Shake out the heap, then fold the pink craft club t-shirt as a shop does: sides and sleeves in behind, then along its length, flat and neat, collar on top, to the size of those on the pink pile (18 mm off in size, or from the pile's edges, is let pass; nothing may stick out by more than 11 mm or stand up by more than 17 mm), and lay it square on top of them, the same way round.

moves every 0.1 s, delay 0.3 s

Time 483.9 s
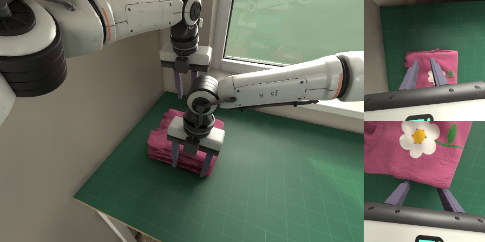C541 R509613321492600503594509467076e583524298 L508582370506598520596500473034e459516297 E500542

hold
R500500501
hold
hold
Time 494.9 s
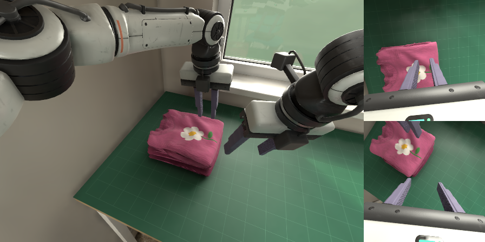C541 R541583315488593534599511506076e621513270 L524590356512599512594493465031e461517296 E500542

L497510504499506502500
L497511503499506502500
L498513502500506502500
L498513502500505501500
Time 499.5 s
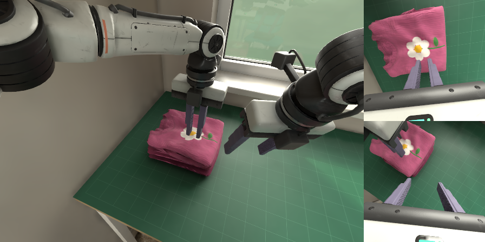C541 R541583315488593534599511506076e621513270 L512595338495600495593503462020e456515297 E500542

L500512499499500500497
L501513499499500500497
L501514500
L500512500
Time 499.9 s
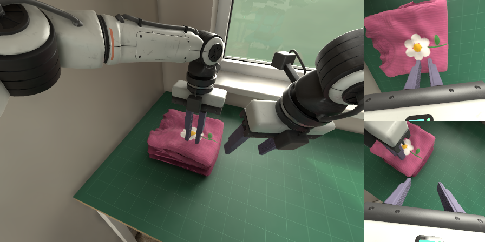C541 R541583315488593534599511506076e621513270 L512600337494600493593503463020e457517297 E500542

L500511500
L500508500
L500506501
hold
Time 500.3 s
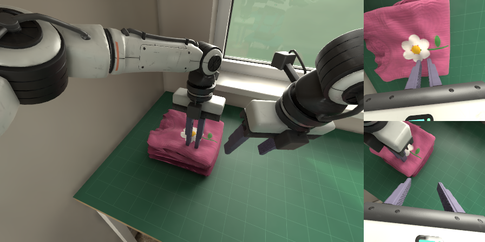C541 R541583315488593534599511506076e621513270 L512605337494600492593503463017e457520298 E500542

hold
L500501500
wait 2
L500498500
L500494500
L500490500
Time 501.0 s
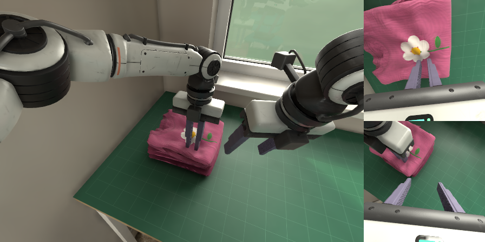C541 R541583315488593534599511506076e621513270 L512607337494600493593503463017e457521298 E500542

L500486500e500490497
L500482500
L500480500501500500505
L500481502502499500500
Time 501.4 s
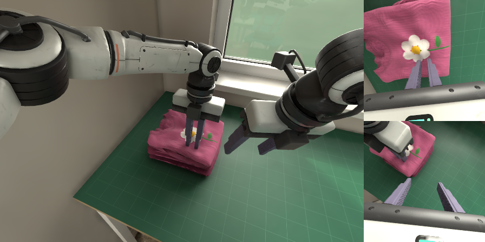C541 R541583315488593534599511506076e621513270 L512603337494600493593503463017e457518298 E500542

L500483503502499500512
L499483506503498499500
L498484509504497498507
L497485512504497498500
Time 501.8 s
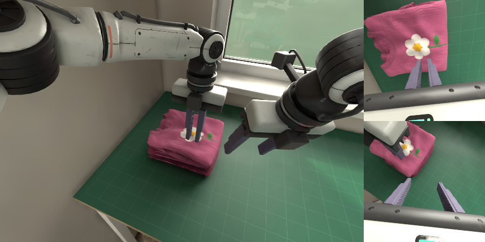C541 R541583315488593534599511506076e621513270 L512595337494600495593503464025e456514297 E500542

L497485514505497499507e498490497
L496486517505497499500e499491497
L495487519505497498505e499495499
L495489519504498498500e498498499
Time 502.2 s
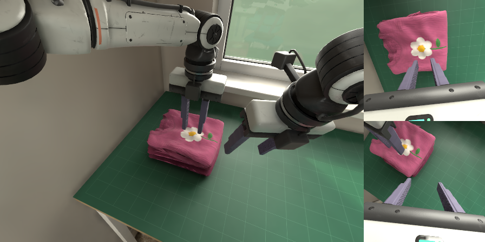C541 R541583315488593534599511506076e621513270 L511588341497600500595503468043e454510296 E500542

L495491517503498499500
L496494512503498500500
L498497508
L499498505
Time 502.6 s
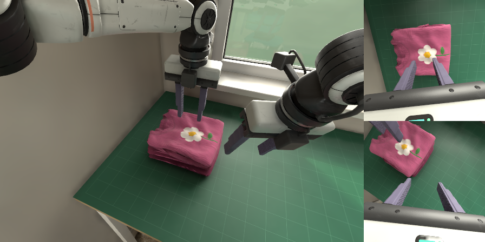C541 R541583315488593534599511506076e621513270 L509583349499600507596503472048e454509295 E500542

L500499502500500499503
L500500500
hold
hold
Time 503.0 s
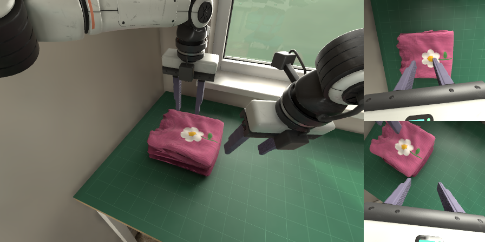C541 R541583315488593534599511506076e621513270 L508581353499600509596503473048e454509295 E500542

hold
hold
hold
R504500499 L503500499
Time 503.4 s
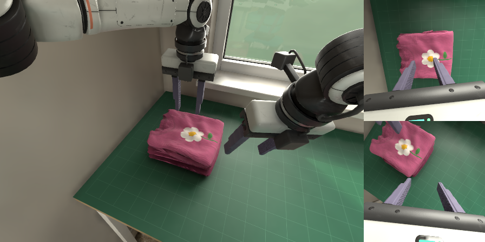C541 R541583315488593534599511506076e621513270 L508582352500600509596503473051e454509295 E500542

R508500499500500500505 L506499497500500499507
R514499498 L510498494500501497500
R518499497500501500511 L514496493500501495509
R524499496 L518496492499501494500
R529499496500501500517 L522495490499501493509
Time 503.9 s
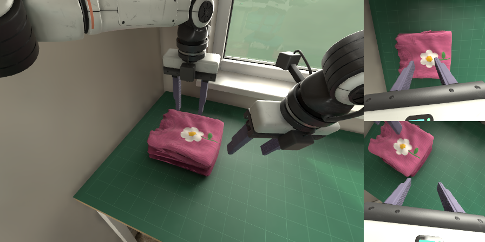C541 R545583315488593534599511506076e624514267 L511581351502600509596501472058e454509295 E500542

R532499495500502500500 L523495488499501493500e501496499
R532499495500502499506 L523494488499501493509e501496498
R532499495 L524495488499501492500e501498500
R532499495499501500506 L525495489498501492509
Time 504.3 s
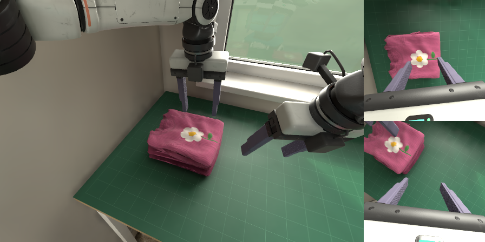C541 R557582313488593534599511504093e632520256 L519579347511599508595491471076e453508295 E500542

R532499495 L524494489498502493500
R532499495500502500506 L524494488499502492509
R532499495 L523494488499501492500
R532498495500502499506 L523494489499501492509
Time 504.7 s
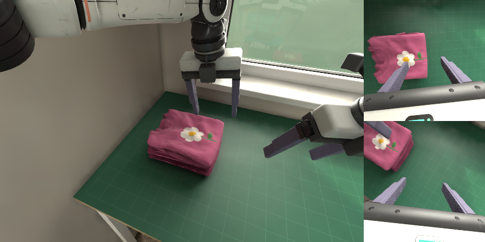C541 R571582310488593534599512502105e638527243 L530577342522597505593480470094e454508295 E500542

R532499495 L524495488499501493500e502500500
R532499495500501499505 L524495488499501493508e503499499
R531499496500502500500 L523494489499502492500e502501500
R530499496500502500504 L522494490499502492506e502503501
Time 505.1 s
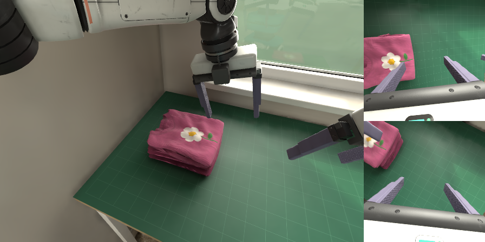C541 R585581308490593534599511500117e641535231 L540574337533594503590469469112e454509295 E500542

R526499496 L519495491499501494500e502502501
R521499496500501499500 L516496492499501495500e502502501
R515500498 L511497494499501496500
R510500499 L507498496
